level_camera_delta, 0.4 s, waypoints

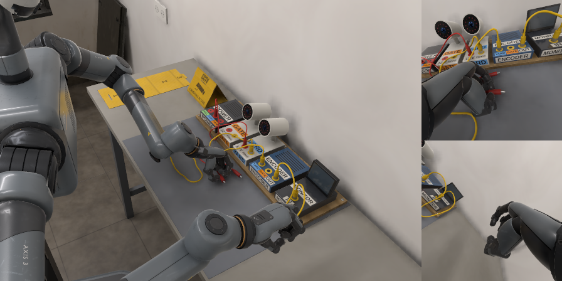R 181 718 515, 59 81 2, 67 -50 55, 13, tips 17 26 108, 26 66 109, 6 44 75, -13 40 67. L 47 915 876, 25 91 -33, -68 -8 -73, 0, tips 15 -34 107, 24 -53 108, 6 -44 65, -13 -41 58. Base. Camera 927, 1 65 76, 100 -1 0

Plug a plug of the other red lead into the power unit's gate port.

R500500500500500500501t500500500i500501500m500500500r500500501 L499454524517508500501t504494498i500506497m500499499r500499499
